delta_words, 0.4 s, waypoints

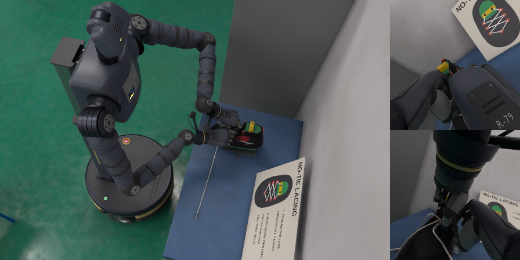R 221 1524 824, 66 70 28, 75 -63 -18, 0, tips 17 38 106, 19 51 108, 7 45 64, -10 42 57, -22 41 51. L 220 1518 848, 18 98 2, -98 17 11, 7, tips 17 -31 106, 18 -61 108, 6 -44 67, -10 -41 59, -22 -41 54. Base. Camera 1637, 3 87 49, 100 -4 0

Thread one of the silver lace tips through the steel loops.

R near 7 tipnear 2 tipright 4t501507496i502492495m500500500r500501499l500500500 L left 3 up 11 away 3 tipnear 5 tipright 3 close 2t500498500i500499500m500500505r500500505l501502504 B500500501
